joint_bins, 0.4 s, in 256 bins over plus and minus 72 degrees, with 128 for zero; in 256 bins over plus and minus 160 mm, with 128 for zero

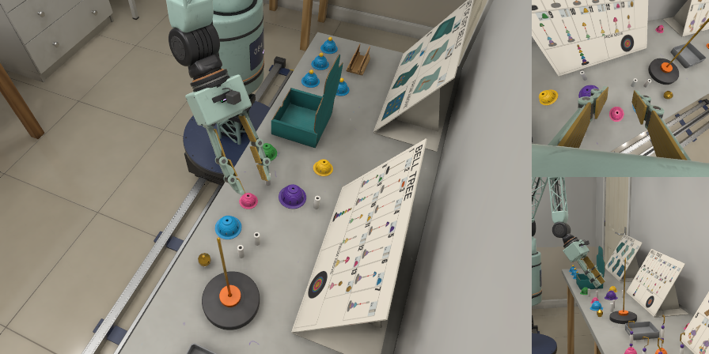R joints 70 37 132 133 31 12, 401 -644 123, 53 -35 -77, -54 -84 1, 62. Torso joints 94. Base. Camera 679 -1186 935, -24 55 -80, 92 39 -1

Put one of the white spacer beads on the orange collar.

125 130 140 142 136 111 90 128 128 128 128
